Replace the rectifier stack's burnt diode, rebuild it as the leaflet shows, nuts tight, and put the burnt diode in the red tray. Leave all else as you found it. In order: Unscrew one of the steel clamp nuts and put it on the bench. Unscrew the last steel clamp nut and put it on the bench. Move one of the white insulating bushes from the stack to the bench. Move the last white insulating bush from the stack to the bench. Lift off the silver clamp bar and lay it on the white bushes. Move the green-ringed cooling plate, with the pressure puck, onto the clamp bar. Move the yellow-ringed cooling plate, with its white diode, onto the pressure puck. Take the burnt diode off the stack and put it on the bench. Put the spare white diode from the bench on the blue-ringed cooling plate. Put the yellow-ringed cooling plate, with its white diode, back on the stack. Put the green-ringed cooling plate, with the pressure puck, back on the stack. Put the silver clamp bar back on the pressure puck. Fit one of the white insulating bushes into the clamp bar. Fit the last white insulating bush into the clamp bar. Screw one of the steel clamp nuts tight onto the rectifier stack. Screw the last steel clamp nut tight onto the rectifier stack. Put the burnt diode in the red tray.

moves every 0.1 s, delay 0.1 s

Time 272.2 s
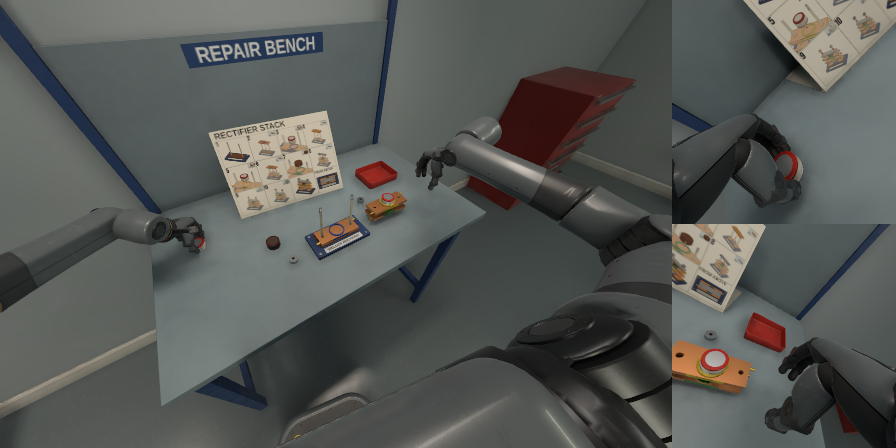C547 R575610402500600500481500598054t517512623i527581625m506582625r487540567e611562293 L388643361501600500527500404040t517483624i526427625m506426624r487460567e383563255 E481547

Lt501481496i500506498m500505498r500500497
Lt502470492i499511497m500510496
Lt503469491i499514497m500513496r500500497
Lt503470491i499516496m500515495r500500497
Li499517496r500500497
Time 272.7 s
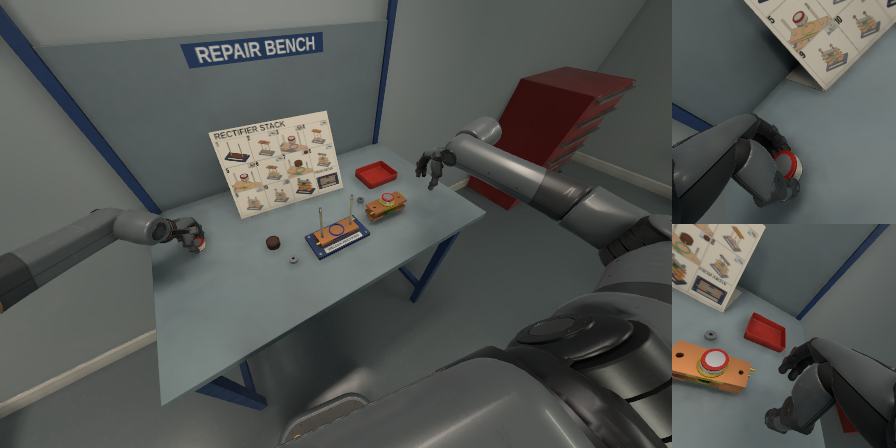C547 R575610402500600500481500598054t517512623i527581625m506582625r487540567e611562293 L388643361501600500527500404036t517479623i526428624m506427624r487460563e383563255 E481547

Lr500500497
Lt504470491r500500497 E499500
E498500
Li499516496r500499498
hold
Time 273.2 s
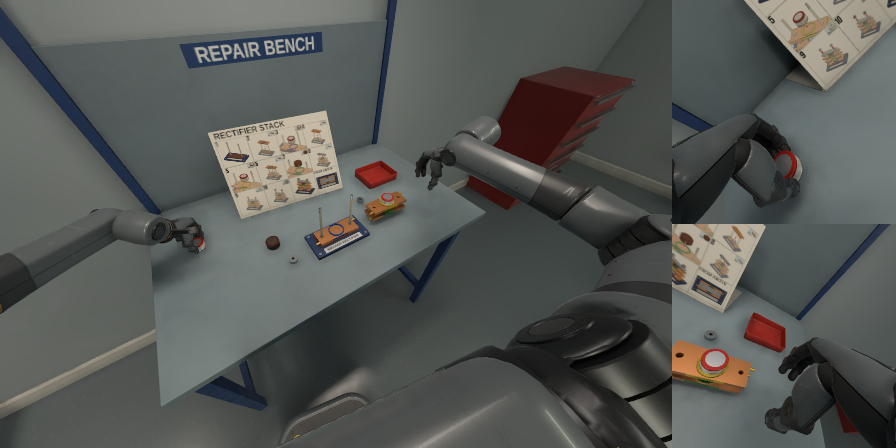C547 R574610402500600500481500598054t517512623i527581625m506582625r487540567e611562294 L387643360501600500527500404035t516480623i526428624m506427624r487460559e383563254 E480547

hold
Lr500499498
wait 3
L500486500
L501472500
L503457501
